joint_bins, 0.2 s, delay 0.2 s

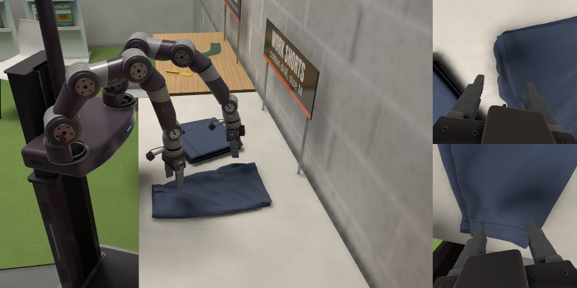R joints -37 31 37 95 1 16 -14, 343 25 910, 0 1 -100, 77 -64 0, 64. L joints 12 37 46 62 0 24 -8, 529 291 907, 17 4 -99, 7 -100 -3, 65. Torso joints 799. Base. Camera 780 -1119 1857, -20 82 -54, 97 25 2

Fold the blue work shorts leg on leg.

136 134 121 117 125 141 98 187 128 122 127 133 133 139 97 185 128 128 128 128
